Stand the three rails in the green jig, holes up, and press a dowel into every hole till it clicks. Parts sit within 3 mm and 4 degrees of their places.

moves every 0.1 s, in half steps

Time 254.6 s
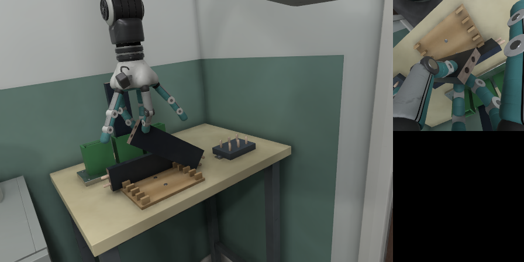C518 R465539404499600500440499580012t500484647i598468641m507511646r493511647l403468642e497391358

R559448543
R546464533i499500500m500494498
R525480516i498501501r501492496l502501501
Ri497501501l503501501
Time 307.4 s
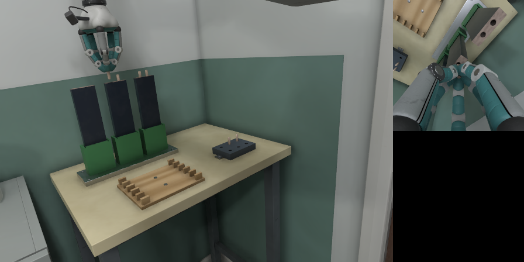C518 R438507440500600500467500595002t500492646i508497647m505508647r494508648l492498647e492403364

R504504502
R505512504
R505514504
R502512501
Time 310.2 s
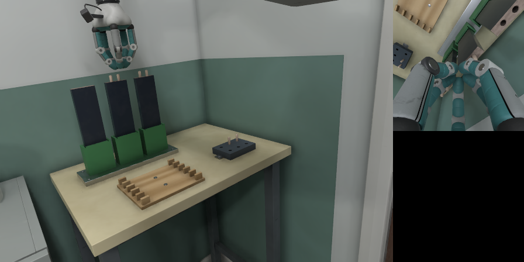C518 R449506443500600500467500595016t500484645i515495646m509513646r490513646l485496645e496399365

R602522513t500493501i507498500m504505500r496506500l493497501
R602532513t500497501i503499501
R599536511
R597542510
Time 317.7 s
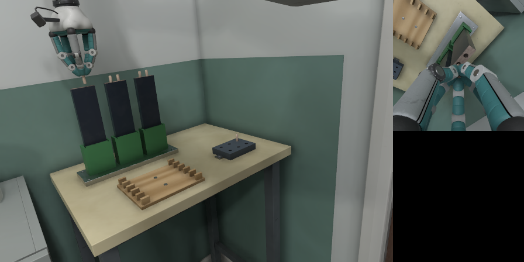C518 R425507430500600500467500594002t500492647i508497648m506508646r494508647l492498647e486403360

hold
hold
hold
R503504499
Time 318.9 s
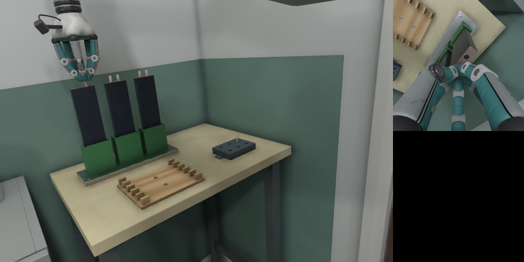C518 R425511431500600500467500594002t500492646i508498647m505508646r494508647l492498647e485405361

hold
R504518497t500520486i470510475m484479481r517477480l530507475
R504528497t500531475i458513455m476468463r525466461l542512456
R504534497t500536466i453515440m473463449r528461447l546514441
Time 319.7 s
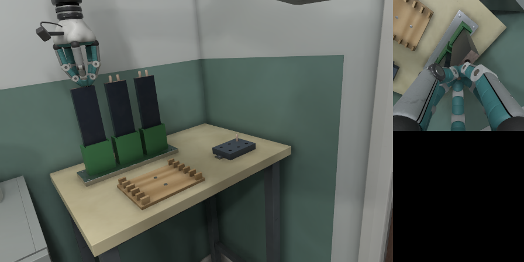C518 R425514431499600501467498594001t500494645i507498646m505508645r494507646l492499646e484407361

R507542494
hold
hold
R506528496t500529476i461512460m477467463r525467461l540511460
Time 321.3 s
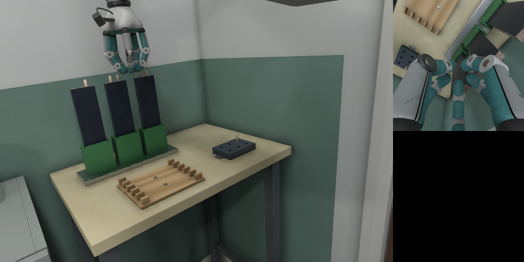C518 R457510439500600500467500594025t500480646i519494647m512517646r488516647l480494647e500395364

R605534525t500499500
R601540525
R600546522
R600550522
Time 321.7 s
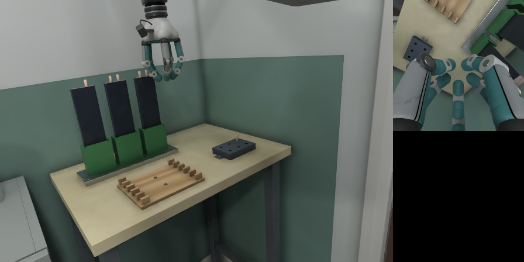C518 R479519445500600500467500594025t500480646i519494647m512517646r488517647l480494647e509396369

R597554523
R594558522
R590562520
R588564519
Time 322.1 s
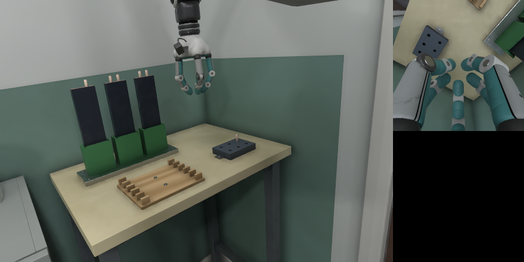C518 R499532450500600500467500594025t500479646i519494647m512517646r488517647l480494647e518402376

R587566521
R588566519
R586568520
R576576516502500501500
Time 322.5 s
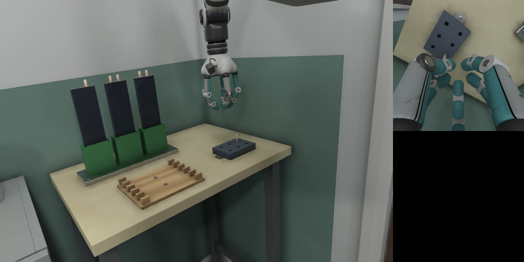C518 R517546455500600500467500594025t500479646i519494647m512517646r488517647l480494647e526413383

R561584511
R537576506
R514560502
R504532500
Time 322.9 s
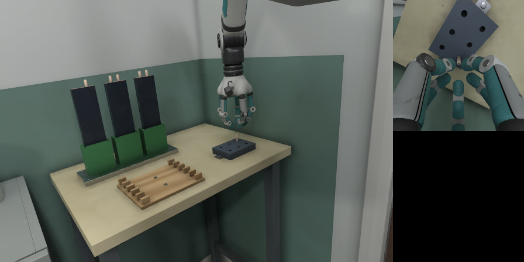C518 R526563457500600500467500594025t500479646i519494647m512517646r488517647l480494647e531426387

hold
R501496498
hold
hold
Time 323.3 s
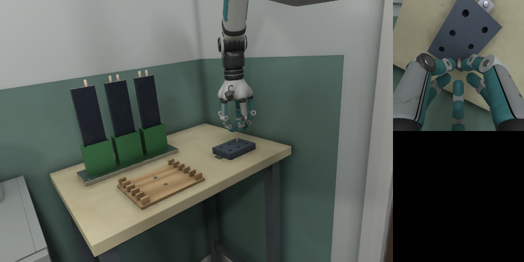C518 R526564457500600500467500594025t500479646i519494647m512517646r488517647l480494647e531428387

hold
R499496497
hold
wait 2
R500514496t500503500i497501500m498497500r503497500l503501500
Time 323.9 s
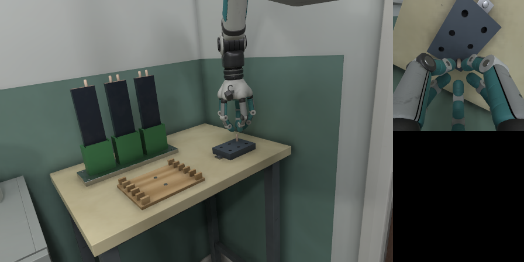C518 R526564457500600500467500594025t500480646i519494647m512517646r488517647l480494647e531427387

R500528496t500505500i495502500m497496500r504496500l505501500
R500532496m497496500r504495500
R501522498t500505500i495502500m497496500r503495500l505501500
R501510498t500505500i495502500m497496500r503495500l505502500
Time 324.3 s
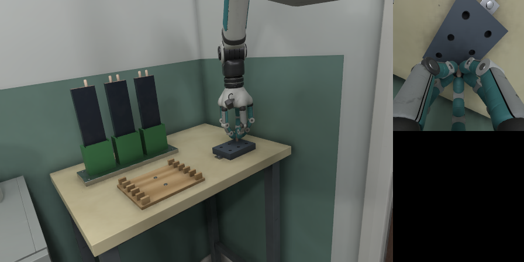C518 R526570457500600500467500594013t500486647i514496647m509513647r492511647l485495647e531432388

Rt500505500i495501500m497495500r504495499l505502500
Rt500505500i494502499m497495499r504495499l505502499
Rt500505500i494502499m497495499r504494501l506502499
Rt500506499i492502501m496495499l506502499
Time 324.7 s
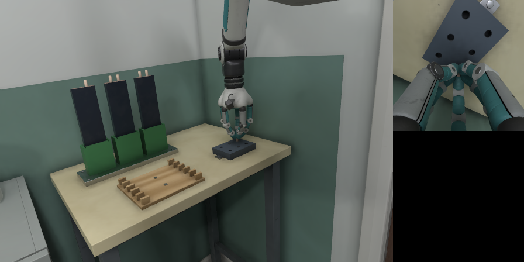C518 R526570457500600500467500594005t500490648i510497648m507509647r494509650l489497648e531433388

Rt500500499i499500499m497496501r501498498l507502501
Rt500505497i493502495m496495497r506492495l507502498
Rt500511494i484506488m491488490r511484489l514504490
Rt500517490i476508483m487482483r516478484l521507482
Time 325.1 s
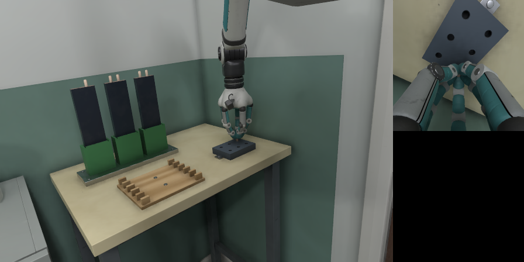C518 R526570457500600500467500594002t500491647i509497648m506508648r495508649l491497648e531433388

Rt500518489i475509481m486480482r517477481l523508481
R500492496t500517489
R500482496r516477481l522508484
R501462498i476508482
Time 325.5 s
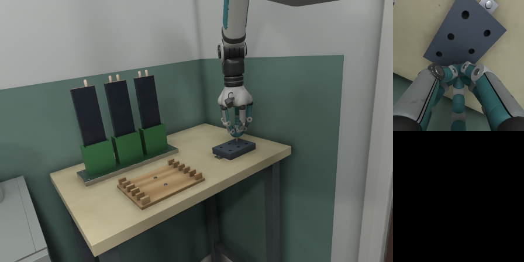C518 R526568457500600500467500594002t500492647i508497647m505507647r495507649l491497647e530431388

R499436497
R489418495
R472408489
R450410483
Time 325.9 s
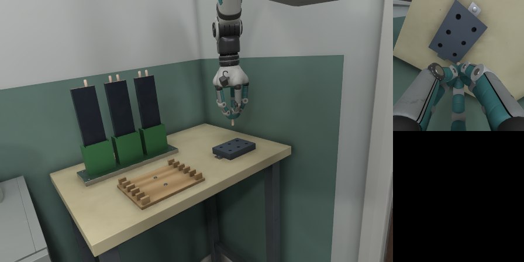C518 R522551456500600501467499594002t500492647i508497647m505507647r495507649l491497647e529418385

R431420479
R419430475
R417434474
R417434474
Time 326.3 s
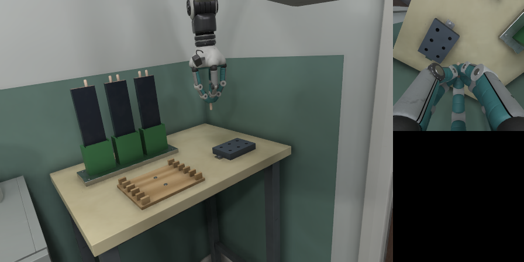C518 R505536451500600501467499594002t500492647i508497647m505507647r495507649l491498647e521406378

R418434473
R417434474t500516490i477509482l522508483
R415436474
R413440473
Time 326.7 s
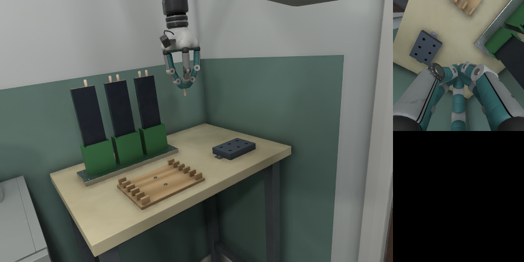C518 R486523446500600500467500594002t500492647i508497647m505508647r495507649l491498647e513397371

R412444472
R409448473
R405452471
R404458470
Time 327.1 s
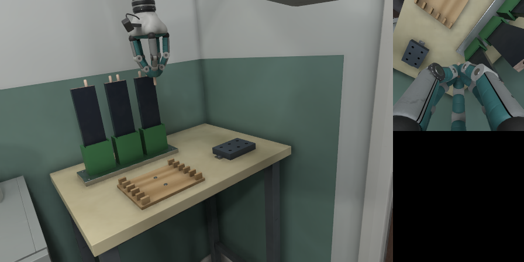C518 R466513440500600500467500594002t500492647i508497647m505507647r495507649l491498647e506393365

R404462470500500500500m487479482
R404468470
R402472469
R400476469
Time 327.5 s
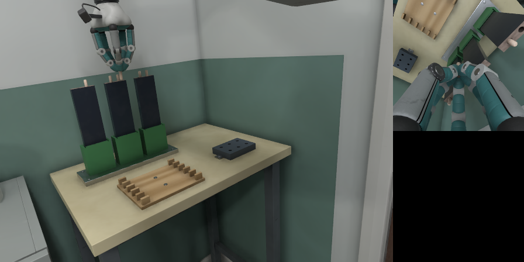C518 R445506434500600500467500594002t500492647i508497647m506507647r495507649l491498647e497394361

R400476469
R402480469
R405486471
R425498476
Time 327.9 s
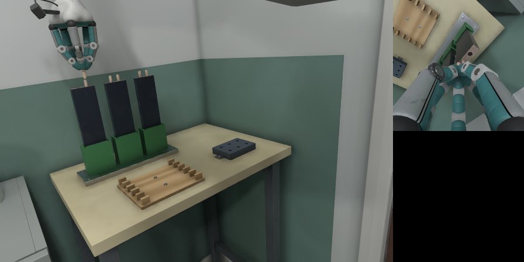C518 R424503428500600500467500594002t500492647i508497647m506507647r495507649l491498647e487399358

R456518486
R481526493
hold
hold
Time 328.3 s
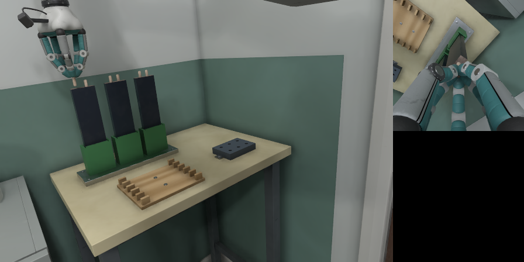C518 R420507427500600500467500594002t500492647i508497647m506507647r495507649l491498647e483403358

Rt501515490i477510483
hold
hold
hold
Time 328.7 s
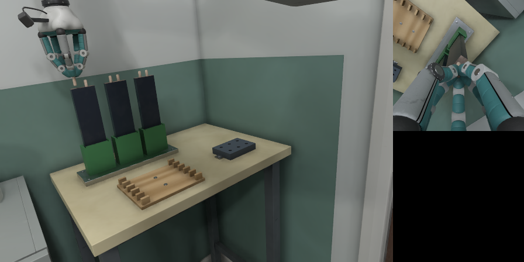C518 R420507427500600500467500594002t500491646i509498647m506507647r495507649l491498647e484403358

R504500500
hold
hold
hold
hold
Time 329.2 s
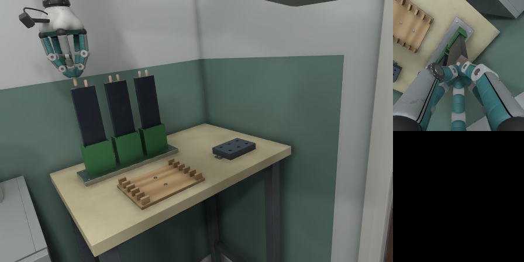C518 R420507427500600500467500594002t500491646i509498647m506507647r495507649l491498647e484403358

hold
hold
R505502504
R505508509t501515491i477509483m487479482r517477481l522509483
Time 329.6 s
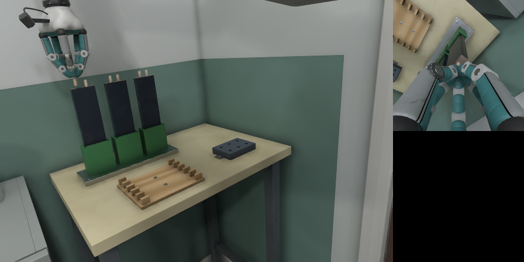C518 R420507427500600500467500594002t500491646i509498647m506507647r495507649l491498647e484404358

R504512506
R504512502
R503512499
R503512499
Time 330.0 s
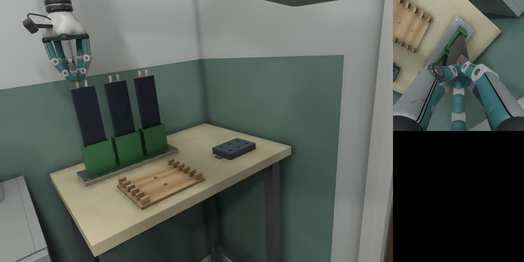C518 R421510428500600500467500594002t500491647i509498647m506507647r495507649l491498647e483406359

hold
hold
hold
R503516499t501524483i465512468m480470468r524466465l533511469
